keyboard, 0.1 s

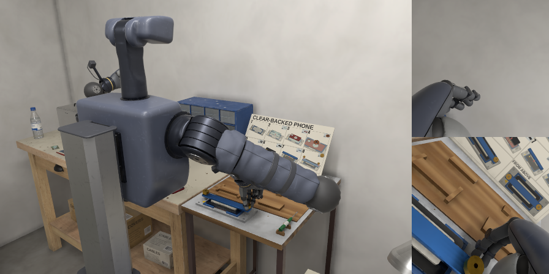R 135 652 1116, 1 100 0, 52 -1 85, 17, tips 14 30 123, 23 64 125, 6 59 124, -10 43 56, -22 42 51. L -292 175 1465, 97 -17 15, 17 14 -98, 96, tips 15 12 123, 21 -106 124, 4 -106 125, -13 -107 122, -28 -104 102. Base. Camera 701, -1 32 95, 100 4 0

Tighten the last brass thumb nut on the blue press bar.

R> a1 r1 w1 e2 x5 thumb -6 -14 4 index 1 9 2 middle 1 6 2
